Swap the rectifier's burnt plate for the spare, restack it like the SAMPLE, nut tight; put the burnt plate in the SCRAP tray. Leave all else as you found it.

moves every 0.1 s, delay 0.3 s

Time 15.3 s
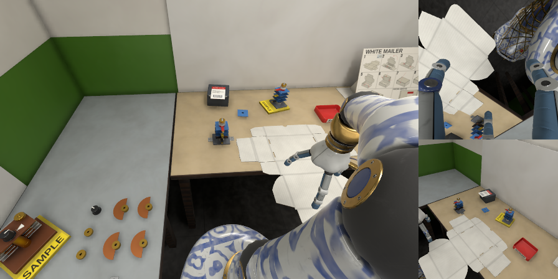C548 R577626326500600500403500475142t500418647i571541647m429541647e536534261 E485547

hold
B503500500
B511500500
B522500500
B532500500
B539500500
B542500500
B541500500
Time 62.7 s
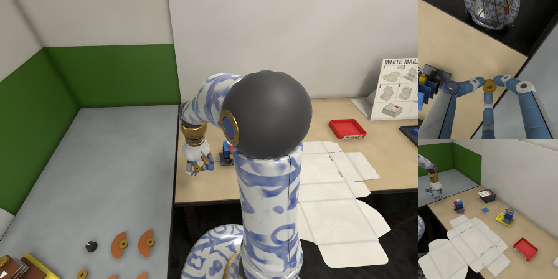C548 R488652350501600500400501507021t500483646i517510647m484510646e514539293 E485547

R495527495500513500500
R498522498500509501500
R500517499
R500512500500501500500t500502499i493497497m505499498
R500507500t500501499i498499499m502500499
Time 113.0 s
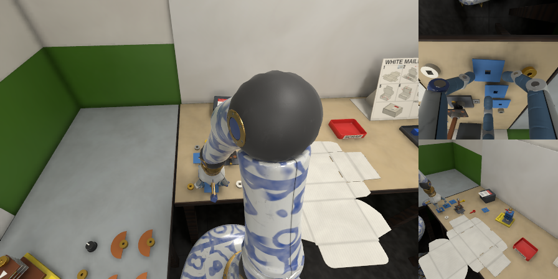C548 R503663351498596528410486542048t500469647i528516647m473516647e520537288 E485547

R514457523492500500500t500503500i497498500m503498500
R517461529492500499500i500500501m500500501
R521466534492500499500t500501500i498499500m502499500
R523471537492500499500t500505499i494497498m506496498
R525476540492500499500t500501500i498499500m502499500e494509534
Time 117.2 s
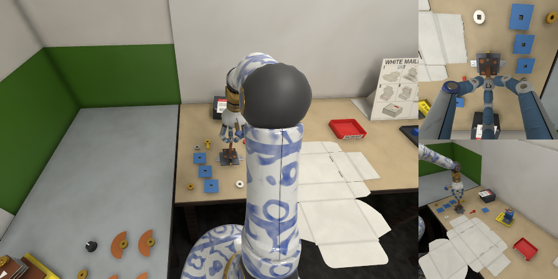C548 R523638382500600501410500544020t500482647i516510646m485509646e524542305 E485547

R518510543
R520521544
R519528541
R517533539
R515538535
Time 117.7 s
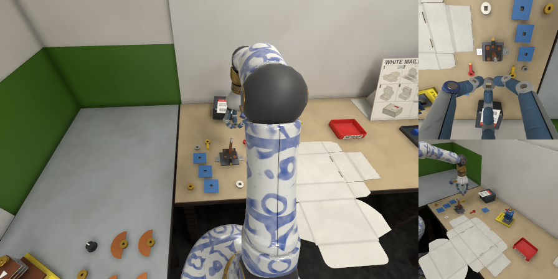C548 R528633395500600500410500545020t500482647i516510646m485509646e525550318 E485547

R514542531
R511546525e503534528
R508549518e502531522
R504544510e502524516
R502536505e501517511
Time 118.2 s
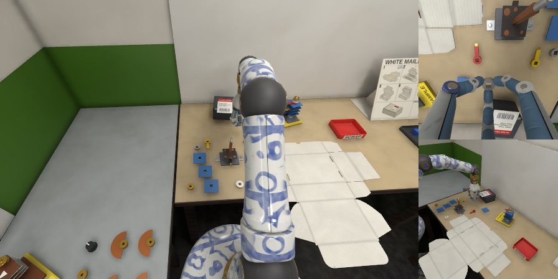C548 R537652413500600499410501544020t500482647i516510646m485509646e528569337 E485547

R501525502e500511507
R500517500i494495497m505497498e500506504
R500509499t500503499i497498499m502498499e500503503
R500504500t500499500i500501500m499500500e500501501
Ri501501500e500501501
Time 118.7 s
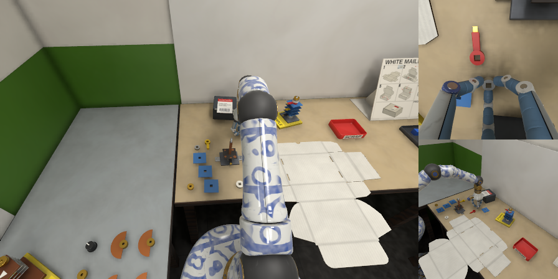C548 R538670417500600500410500544020t500482647i516510646m485509646e529577342 E485547

Rt500498500i502501500m499501500
Rt500497500i503501500m498501500
Rt500495500i504502500m496502500
Rt500490501i508504501m492505501
Rt500489501i509505501m491505501
Rt500490501i509504501m491505501
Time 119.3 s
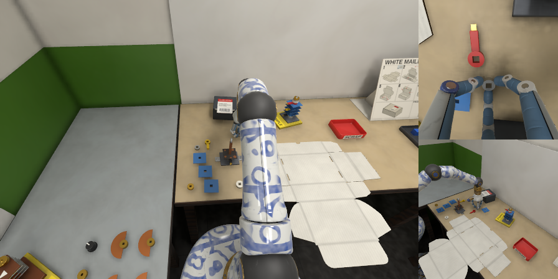C548 R538672418501600500410500544023t500481646i518511645m484509646e529578343 E485547

Rt500493501i507504501m493504501
Rt500497501i503502501m497502501
Rt500503499i496498499m504497499
Rt500506499i493496498m507496498
Rm507496498
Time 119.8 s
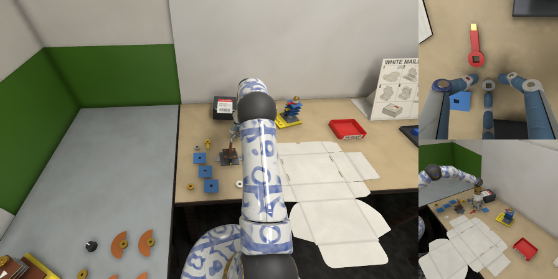C548 R538672418501600501410500544041t500471646i525514646m476514646e529578343 E485547

hold
R499496500500500501500t500499500i501500500m499500500
R499489500t500492501i509505502m491505502
R499476498502500501500t500485502i515509503m484509503
R499465496504500500500t500486501i514508502m484509502
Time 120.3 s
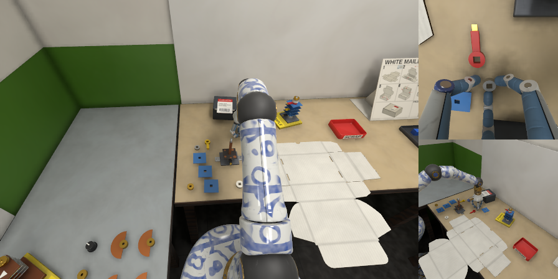C548 R538671417500600500410500544028t500476645i519511644m482510644e529578342 E485547

R496455491506500500500m490506501
R493451485507500500500
R490451478507500501500i502501500
R488454473507500501500
R485459468507500500500
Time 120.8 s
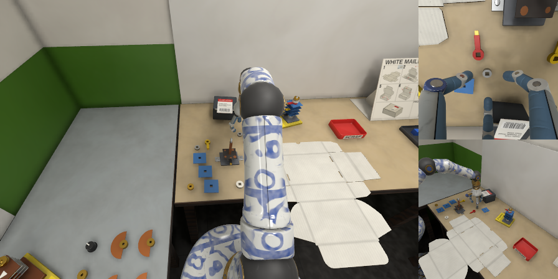C548 R537653414500600509410496544064t500460646i534520647m465520647e528563332 E485547

R482463463507500500500
R480469459507500501500
R480476457506500501500
R482492463505500500500
R487511473504500500500
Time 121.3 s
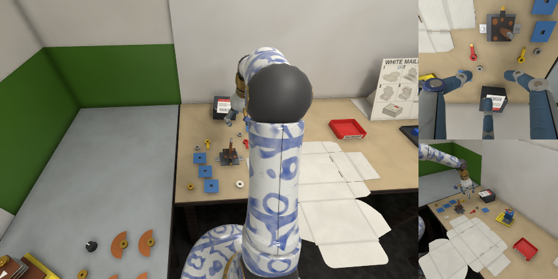C548 R528632397499597523411488543065t500459646i535520647m465520647e526543306 E485547

R493528485
R497536494
R499540499
R500540501
R500540500
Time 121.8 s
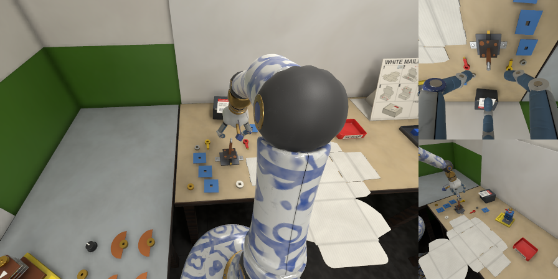C548 R522638385498596529411486542065t500459646i535520647m465520647e525538296 E485547

R500538500
R500531500
R500522499
R500512499
R500504500
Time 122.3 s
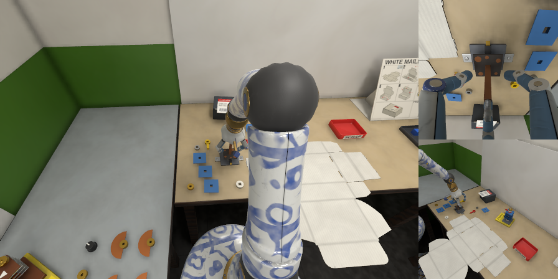C548 R522659385498596529411486542065t500459646i535520647m465520647e524543307 E485547

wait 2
Rt500501500i499500500m501499500
R500500500t500506500i494497500m506497500
Rt500512500i490494500m511494500
Rt500506500i496497500m504498500
Rt500501499i497497499m502499499
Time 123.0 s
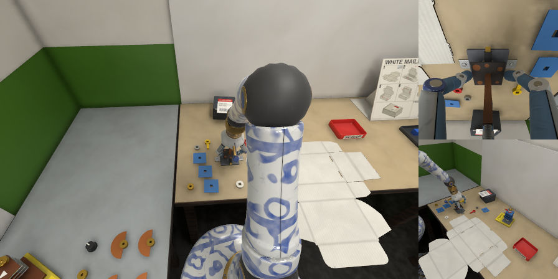C548 R522662385498596529411486542062t500461646i534520647m466519647e524544309 E485547

Rt500508498i489492497m508495497
Rt500509498m509495497
R500497499
R500492498
R500482498
